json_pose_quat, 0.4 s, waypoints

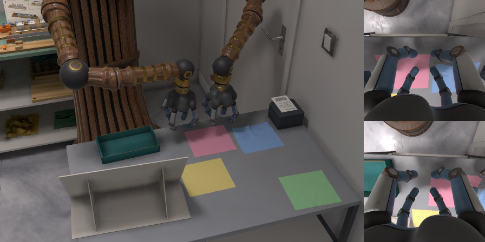R 558 75 70, -10 -3 -99, 84 54 -10, 55, tips 0 -38 179, 37 0 178, 0 37 179, -37 0 178. L 602 255 54, -9 7 -99, -51 85 11, 55, tips 0 37 178, 38 0 179, 0 -37 178, -37 0 179. Base. Camera 1887 -675 1296, -68 39 -62, 50 86 -1
{"right": {"position": [0.558, 0.075, 0.070], "rotation": [0.039, -0.479, -0.876, 0.037], "gripper": 0.055, "thumb": [0.000, -0.038, 0.179], "index": [0.037, 0.000, 0.178], "middle": [0.000, 0.037, 0.179], "ring": [-0.037, 0.000, 0.178]}, "left": {"position": [0.602, 0.255, 0.054], "rotation": [0.036, 0.267, -0.962, -0.046], "gripper": 0.055, "thumb": [0.000, 0.037, 0.178], "index": [0.038, 0.000, 0.179], "middle": [0.000, -0.037, 0.178], "ring": [-0.037, 0.000, 0.179]}, "base": [0.000, 0.000, 0.000]}

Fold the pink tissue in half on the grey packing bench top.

{"right": {"position": [0.567, 0.110, 0.050], "rotation": [0.042, -0.494, -0.867, 0.041], "gripper": 0.054, "thumb": [0.000, -0.037, 0.178], "middle": [0.000, 0.037, 0.178]}, "left": {"position": [0.606, 0.261, 0.050], "rotation": [0.033, 0.266, -0.962, -0.048], "thumb": [0.000, 0.038, 0.178], "ring": [-0.038, 0.000, 0.179]}}
